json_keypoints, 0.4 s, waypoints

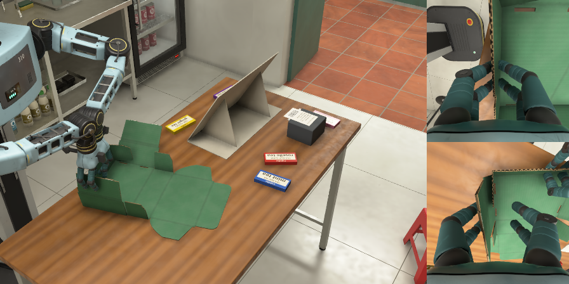R 427 -132 911, 0 5 -100, 0 100 5, 45, tips 19 -31 132, 19 30 131, -19 31 131, -19 -31 131. L 362 9 829, 0 0 -100, 100 0 0, 0, tips 18 6 130, 19 -7 130, -19 -6 130, -19 6 130. Base. Camera 1140 -1170 1984, -23 76 -61, 96 29 0
{"right": {"points": [427.4, -137.8, 1030.9, 426.9, -164.7, 909.4, 427.3, -99.3, 912.6], "thumb": [19.0, -31.2, 131.8], "index": [18.6, 30.5, 131.0], "middle": [-18.6, 31.1, 131.5], "ring": [-18.6, -31.0, 131.5]}, "left": {"points": [362.1, 9.1, 948.9, 372.0, 9.2, 828.9, 352.0, 9.2, 828.9], "thumb": [18.3, 5.7, 130.4], "index": [18.6, -6.6, 130.2], "middle": [-18.6, -6.1, 130.2], "ring": [-18.6, 6.0, 130.3]}, "base": [0.0, 0.0, 0.000]}

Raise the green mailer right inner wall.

{"right": {"points": [426.9, -93.1, 1032.8, 426.9, -124.7, 912.6, 427.2, -60.5, 912.9], "thumb": [19.1, -30.1, 132.0], "index": [18.6, 31.6, 130.5], "middle": [-18.6, 30.3, 131.9], "ring": [-18.6, -30.2, 131.6]}, "left": {"points": [362.4, 9.0, 948.7, 372.0, 9.1, 828.7, 352.0, 9.0, 828.7], "thumb": [17.8, -17.6, 117.1], "index": [18.6, 33.0, 94.4], "middle": [-18.6, 32.5, 95.5], "ring": [-18.6, -32.0, 97.5]}, "base": [0.0, -0.1, 0.000]}
